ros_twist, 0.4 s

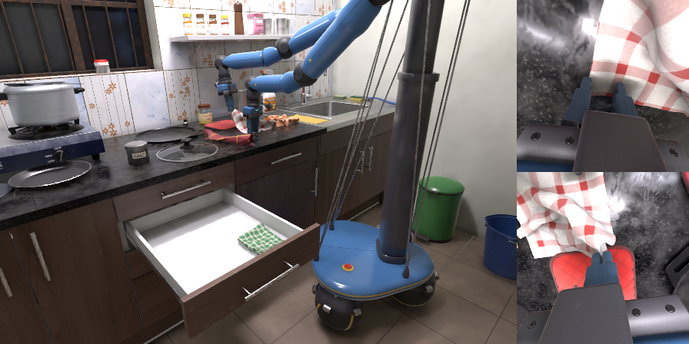R 684 -206 909, -17 10 -98, 49 87 0, 2. L 558 -135 814, 6 -4 -100, -46 -89 1, 32. Base. Camera 215 1294 1182, 20 -91 -37, -98 -21 -4

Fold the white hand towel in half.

right_twist: {linear: {x: 0.000, y: 0.000, z: 0.000}, angular: {x: 0.00, y: 0.00, z: 0.00}}
right_gripper: {position: 0.001}
left_twist: {linear: {x: 0.007, y: 0.011, z: 0.000}, angular: {x: 0.00, y: -0.01, z: 0.00}}
left_gripper: {position: 0.012}
cmd_vel: {linear: {x: 0.000, y: 0.000}, angular: {z: 0.000}}
